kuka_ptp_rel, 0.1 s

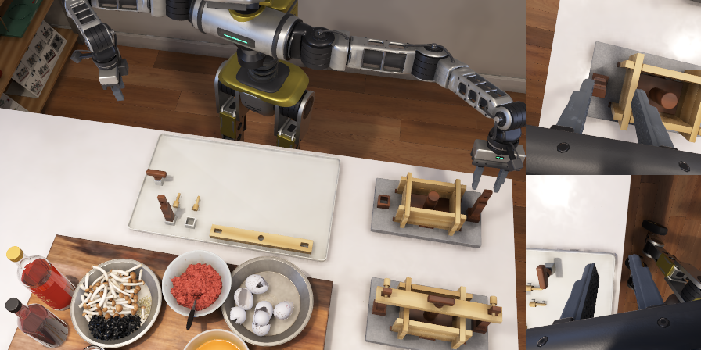R joints 107 66 -87 121 -74 102 -65, 351 -260 223, 0 0 -100, -84 -54 0, 34. L joints 97 109 -74 61 -92 91 -33, 196 756 207, 33 10 -94, 28 -96 0, 42. Torso joints 483. Base. Camera 1036 612 1432, -44 -27 -86, -46 89 -4

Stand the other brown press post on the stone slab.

L: PTP_REL {A1 -0.18, A2 1.58, A3 -0.66, A4 6.62, A5 0.92, A6 -0.51, A7 5.14}
